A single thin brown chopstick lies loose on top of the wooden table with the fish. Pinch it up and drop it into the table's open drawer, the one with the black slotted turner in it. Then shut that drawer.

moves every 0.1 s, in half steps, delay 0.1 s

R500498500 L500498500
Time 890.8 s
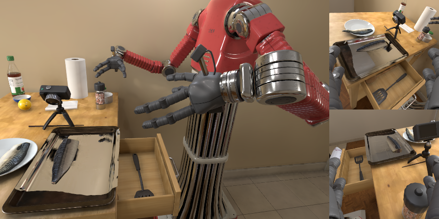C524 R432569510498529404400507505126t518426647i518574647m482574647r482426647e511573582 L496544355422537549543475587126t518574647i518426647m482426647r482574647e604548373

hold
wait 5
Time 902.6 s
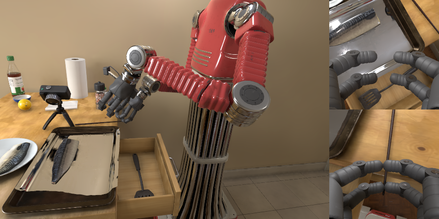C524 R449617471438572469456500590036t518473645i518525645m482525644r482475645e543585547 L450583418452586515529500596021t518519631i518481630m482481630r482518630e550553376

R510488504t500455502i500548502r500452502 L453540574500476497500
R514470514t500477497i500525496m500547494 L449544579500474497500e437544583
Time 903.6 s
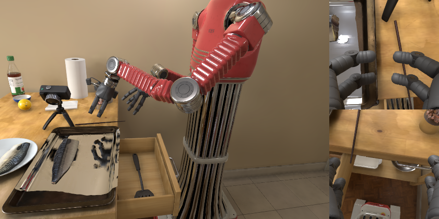C524 R458607500436574477466500594126t518426647i518574647m482575647r482426647e556586566 L424604456457590494486500599021t518519631i518481630m482481630r482519630e514556412

R502496547 L474538536501486499500e458470535
R500498520501504499500 L482536519501490499500e474478522
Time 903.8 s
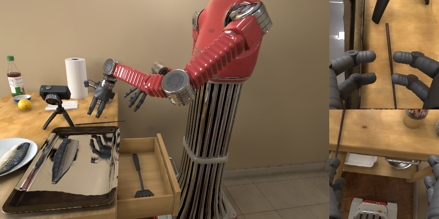C524 R459607507436574479469500595126t518426647i518574647m482574647r482426647e558586570 L421608461458590491479500598021t518519631i518481630m482481630r482519630e510552416

R500498506503502500500 L489526509e485486513
L497512500e493494504
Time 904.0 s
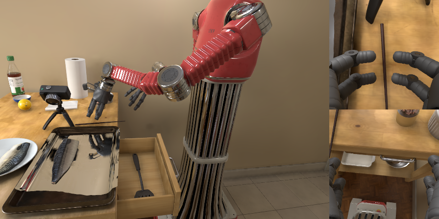C524 R459607509436574480470500595126t518426647i518574647m482574647r482426647e558586570 L419612463459591490476500597021t518519631i518481630m482481630r482519630e508551418

R503498500
hold
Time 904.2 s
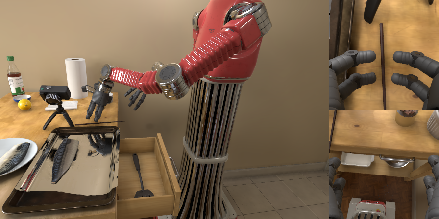C524 R459607509436574481470499595126t518426647i518574647m482574647r482426647e558586570 L419613463459591490476500597021t518519631i518481630m482481630r482519630e507550418

hold
hold
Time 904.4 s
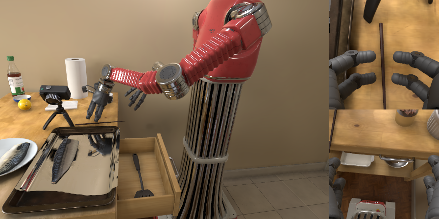C524 R459607509436574481470499595126t518426647i518574647m482574647r482426647e558586570 L419613463459591491476499597021t518519631i518481630m482481630r482519630e507550418

hold
L501494501
hold
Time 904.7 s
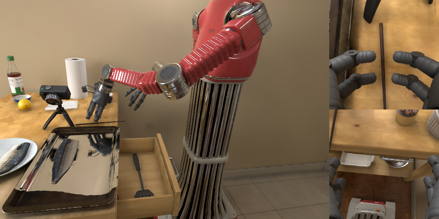C524 R459607509436574481470499595126t518426647i518574647m482574647r482426647e558586569 L419613463459591491476499597021t518519631i518481630m482481630r482519630e507550418

hold
hold
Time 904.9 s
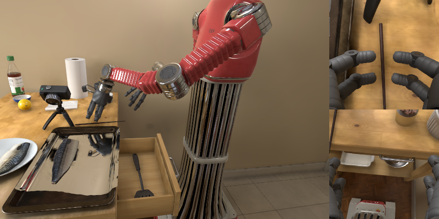C524 R459607509436574481470499595126t518426647i518574647m482574647r482426647e558586569 L419613463459591491476499597021t518519631i518481630m482481630r482519630e507550418

L503500500
L503504500e496496499
L501506499e494492497
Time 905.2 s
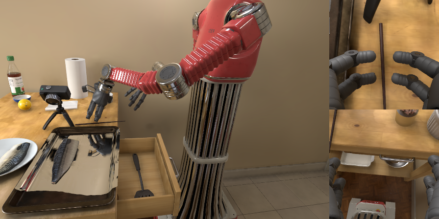C524 R459607509436574481470499595126t518426647i518574647m482574647r482426647e558586569 L419613463459591490476500597021t518519631i518481630m482481630r482519630e507550417

L499506499499498501500e493490499
L500510500e496494501
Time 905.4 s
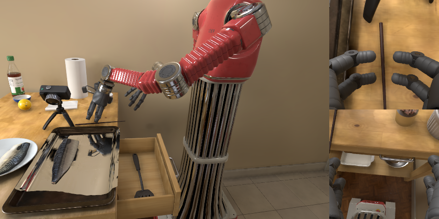C524 R459607509436574481470499595126t518426647i518574647m482574647r482426647e558586569 L419614462458590490476500597021t518519631i518481630m482481630r482519630e507549417

L503508500
L503506500
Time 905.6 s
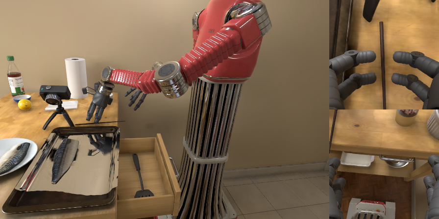C524 R459607509436574481470499595126t518426647i518574647m482574647r482426647e558586569 L419615462458590490476500597021t518519631i518481630m482481630r482519630e506549417

L503508500
L500510500
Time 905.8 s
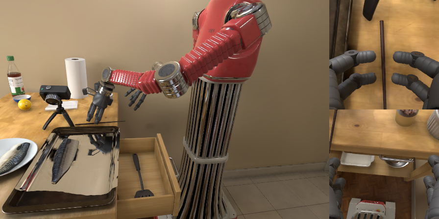C524 R459607509436574481470499595126t518426647i518574647m482574647r482426647e558586569 L419617462458590490476500597021t518519631i518481630m482481630r482519630e507549418

L500508500
L501508501
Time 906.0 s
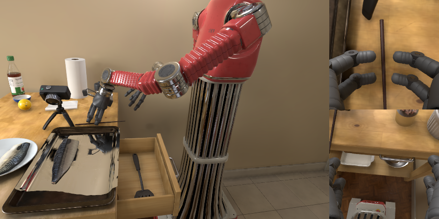C524 R459607509436574481470499595126t518426647i518574647m482574647r482426647e558586569 L419618462458590490476500597021t518519631i518481630m482481630r482519630e507549418

L501508501
L501508501
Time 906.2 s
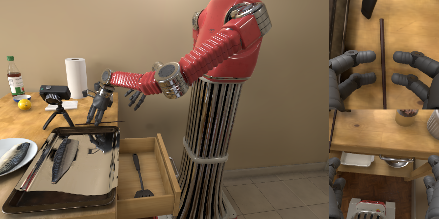C524 R459607509436574481470499595126t518426647i518574647m482574647r482426647e558586570 L419619462459590490476500597021t518519631i518481630m482481630r482519630e507550419

L501506501
L503496500
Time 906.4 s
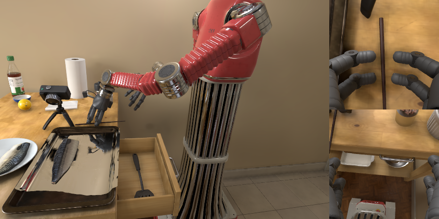C524 R459607509436574481470499595126t518426647i518574647m482574647r482426647e558586570 L419619463458590490476500597021t518519631i518481630m482481630r482519630e507550419

Lm500500501
hold
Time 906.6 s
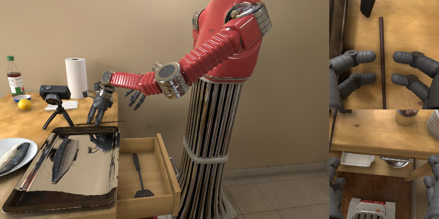C524 R459607509436574481470499595126t518426647i518574647m482574647r482426647e558586570 L419619462459590490476500597021t518519631i518481630m482481630r482519630e507550418

L500498500
hold
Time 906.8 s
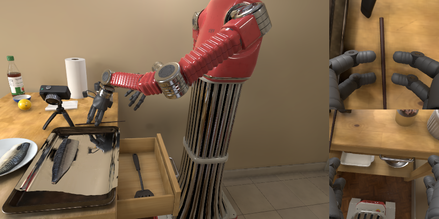C524 R459607509436574481470499595126t518426647i518574647m482574647r482426647e558586570 L419619462459590490476500597021t518519631i518481630m482481630r482519630e507550418

hold
Lt500497500i500502500m500503500r500498500
Lt500495500i500505500m500505500r500495500
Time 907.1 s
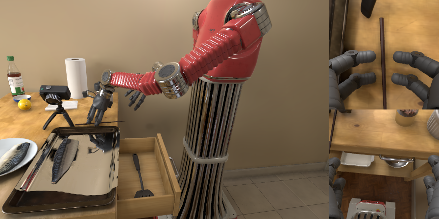C524 R459607509436574481470499595126t518426647i518574647m482574647r482426647e558586570 L419619462459590490476500597020t518518631i518482630m482482630r482518630e507550419

hold
Lt500496500i500505500m500505500r500495500
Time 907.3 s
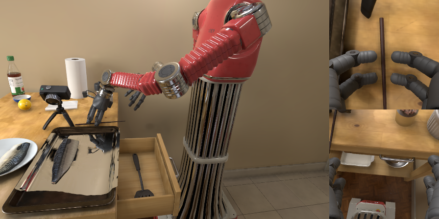C524 R459607509436574481470499595126t518426647i518574647m482574647r482426647e558586570 L419619462459590490476500597013t518514631i518485630m482485630r482515630e507550419

Lt500497500i500505500m500505500r500495500
Li500505500m500505500r500495500
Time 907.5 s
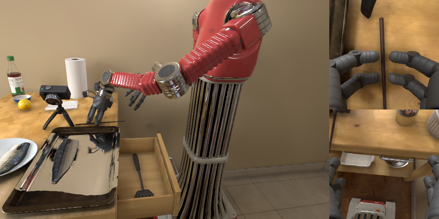C524 R459607509436574481470499595126t518426647i518574647m482574647r482426647e558586570 L419619462458590490476500597010t518513631i518487630m482487630r482513630e507550419

Lt500497500i500505500m500505500r500495500
Lt500496500i500505500m500505500r500495500
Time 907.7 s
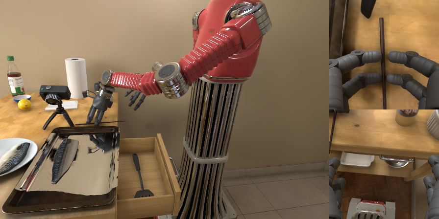C524 R459607509436574481470499595126t518426647i518574647m482574647r482426647e558586570 L419619462458590490476500597006t518512631i518490630m482490630r482510630e507550419

Lt500496500i500505500m500505500r500495500
Lt500496500i500505500m500500501r500498500
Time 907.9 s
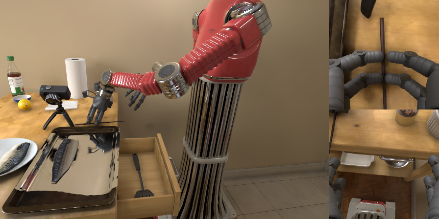C524 R459607509436574481470499595126t518426647i518574647m482574647r482426647e558586570 L419619462458590490476500597000t518509631i518493630m482491631r482509631e507550419

Lt500496500m500500499r500500499
Lt500500499i500501499m500502498r500498498
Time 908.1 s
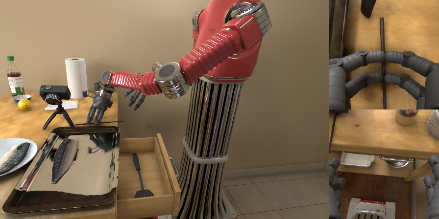C524 R459607509436574481470499595126t518426647i518574647m482574647r482426647e558586570 L419619462459590490476500597000t518508631i518494631m482491631r482509631e507550418

Lt500499499i500503498m500505498r500496498
Lt500500498
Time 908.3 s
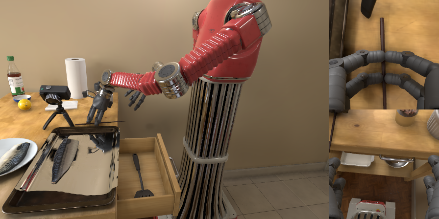C524 R459607509436574481470499595126t518426647i518574647m482574647r482426647e558586570 L419619462459590490476500597000t518508631i518494630m482491631r482509631e507550419

hold
Lt500499499
L500496500
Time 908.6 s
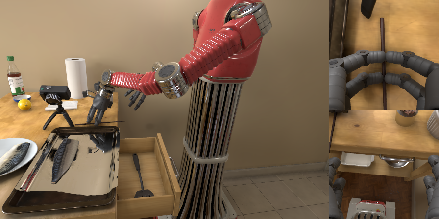C524 R459607509436574481470499595126t518426647i518574647m482574647r482426647e558586570 L419619462459590490476500597000t518508630i518495630m482492631r482509631e507550418

L501488501
L506478503
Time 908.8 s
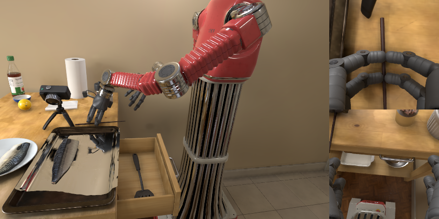C524 R459607509436574481470499595126t518426647i518574647m482574647r482426647e558586570 L419618462459590490476500597000t518508630i518495630m482492631r482509631e507550418

L518466504
L528458505
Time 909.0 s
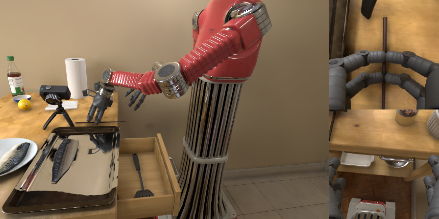C524 R459607509436574481470499595126t518426647i518574647m482574647r482426647e558586570 L420616463459590490476500597000t518508630i518495630m482492631r482509631e507549416

L535452506
L531458508
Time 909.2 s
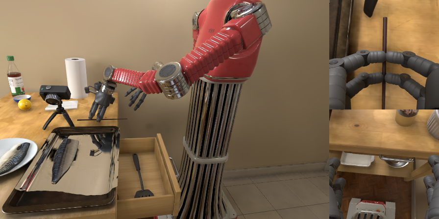C524 R459607509436574481470499595126t518426647i518574647m482574647r482426647e558586570 L424610464458590490476500597000t518508630i518495630m482492631r482509631e508549413

L518476504499500499500
L506492503
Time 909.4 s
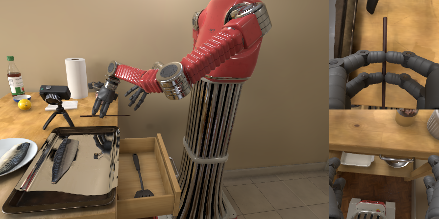C524 R459607509436574481470499595126t518426647i518574647m482574647r482426647e558586569 L426608464458590490476500597000t518508630i518495630m482492631r482509631e508548412

hold
hold
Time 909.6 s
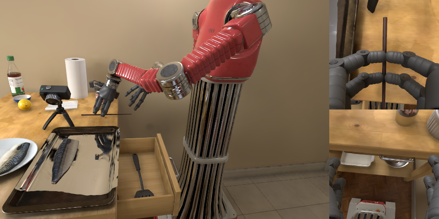C524 R459607509436574481470499595126t518426647i518574647m482574647r482426647e558586570 L426608464459590489476500597000t518508630i518495630m482492631r482509631e508548412

hold
L515488495499508501500
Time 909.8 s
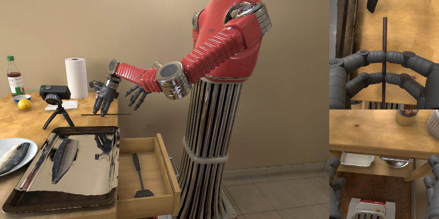C524 R459607509436574481470499595126t518426647i518574647m482574647r482426647e558586570 L426608464459590489476500597000t518508630i518495630m482492631r482509631e508548412

L531480491497518503500
L551474485496526501500
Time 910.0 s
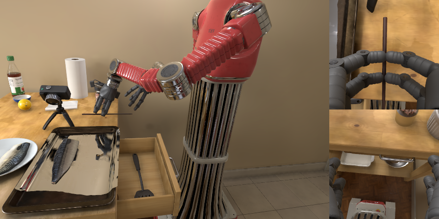C524 R459607509436574481470499595126t518426647i518574647m482574647r482426647e558586570 L430605463457590492484502599000t518508630i518495630m482492631r482509631e509548408

L565470482494532503500
L573472482494536503500
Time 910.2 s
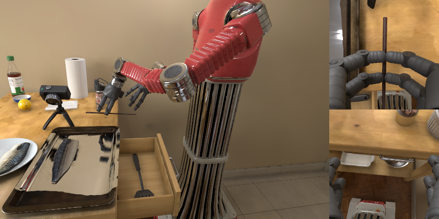C524 R459607509436574481470499595126t518426647i518574647m482574647r482426647e558586570 L437602461455589495496504600000t518508630i518495630m482492631r482509631e513547401

L580476480494538503500
L584482479494538503500
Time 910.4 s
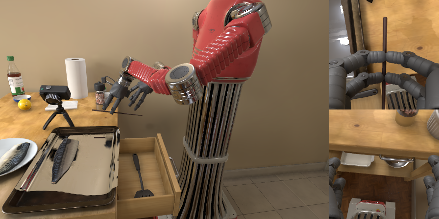C524 R459607509436574481470499595126t518426647i518574647m482574647r482426647e558586570 L446600459453588499510506599000t518508630i518495630m482492631r482509631e517546393

L589486477493538504500
L590492476493538504500
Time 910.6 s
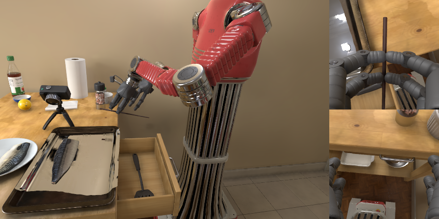C524 R459607509436574481470499595126t518426647i518574647m482574647r482426647e558586570 L455599457452588504523509597000t518508630i518495630m482492631r482509631e523544386

L590498473492538503500
L587504470493536502500
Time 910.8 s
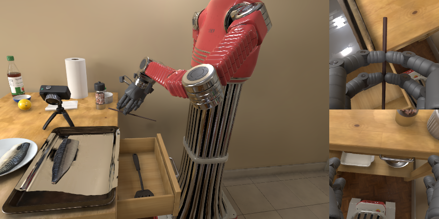C524 R459607509436574481470499595126t518426647i518574647m482574647r482426647e558586570 L462599455451587507533511594000t518508630i518495630m482492631r482509631e529542379

L584512470494536503500
L580518466494538503500
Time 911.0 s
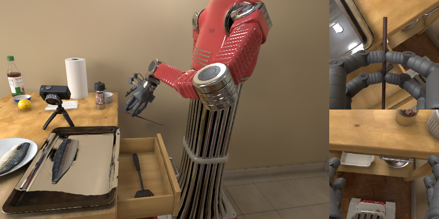C524 R459607509436574481470499595126t518426647i518574647m482574647r482426647e558586570 L473601451452587512548514587000t518508630i518495630m482492631r482509631e536540373

L573524465494538503500
L563532461493538504500
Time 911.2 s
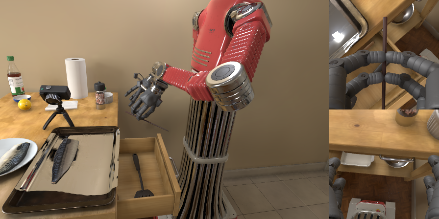C524 R459607509436574481470499595126t518426647i518574647m482574647r482426647e558586570 L478603448452587516556516581000t518508630i518495630m482492631r482509631e544537367

L553542459493538504500
L537548455494536503500
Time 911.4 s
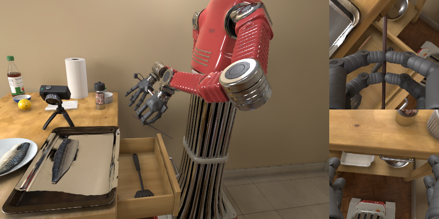C524 R459607509436574481470499595126t518426647i518574647m482574647r482426647e558586569 L484607444453586520567519572000t518508630i518495630m482492631r482509631e550534363

L523558453494536503500
L503568448493538504500
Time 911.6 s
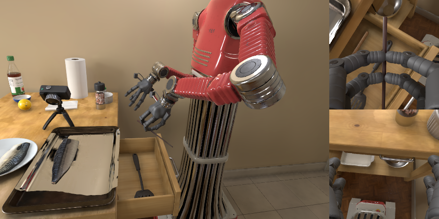C524 R459607509436574481470499595126t518426647i518574647m482574647r482426647e558586569 L487613439455586524575522562000t518508630i518495630m482492631r482509631e554531361

L483574448493538504500
L464578448494536503500
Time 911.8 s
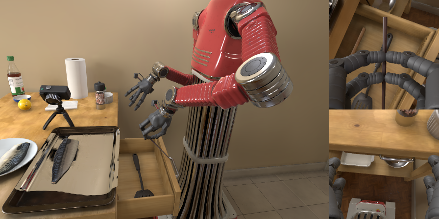C524 R459607509436574481470499595126t518426647i518574647m482574647r482426647e558586570 L485623433458586529584525548000t518508630i518495630m482492631r482509631e555530361

L450580454494534503500
L443582459494534503500
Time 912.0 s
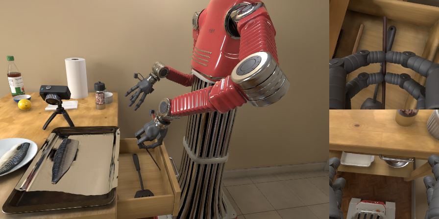C524 R459607509436574481470499595126t518426647i518574647m482574647r482426647e558586570 L481630429460586532588526540000t518508630i518495630m482492631r482509631e550531362

L444574469494530503500e412496534
L454560478494524503500
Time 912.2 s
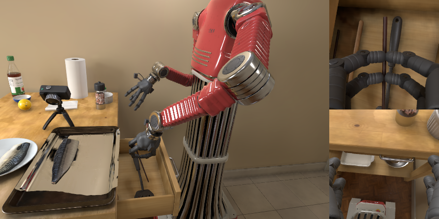C524 R459607509436574481470499595126t518426647i518574647m482574647r482426647e558586570 L475638426463586535592527529000t518508630i518495630m482492631r482509631e541531366

L469544486494518503500
L486522492
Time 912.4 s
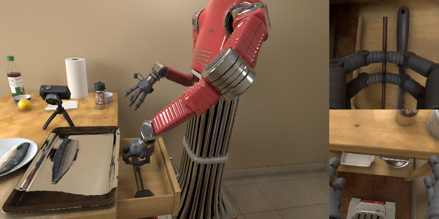C524 R459607509436574481470499595126t518426647i518574647m482574647r482426647e558586570 L471644424465587536593529522000t518508630i518495630m482492631r482509631e533530369

L497504497499504501500
hold
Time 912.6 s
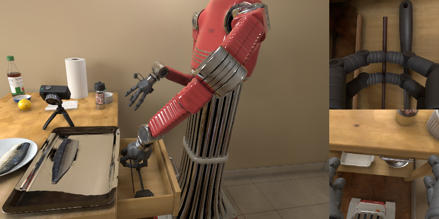C524 R459607509436574481470499595126t518426647i518574647m482574647r482426647e558586570 L471645424465587536593529520000t518508630i518495630m482492631r482509631e532530370

L501498501500500500500
hold
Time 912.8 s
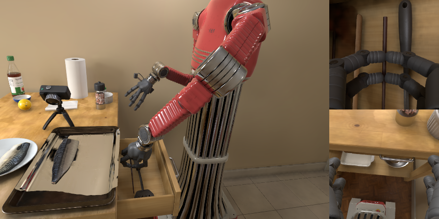C524 R459607509436574481470499595126t518426647i518574647m482574647r482426647e558586569 L471645424465587536593529520000t518508630i518495630m482492631r482509631e532530370

hold
hold
hold
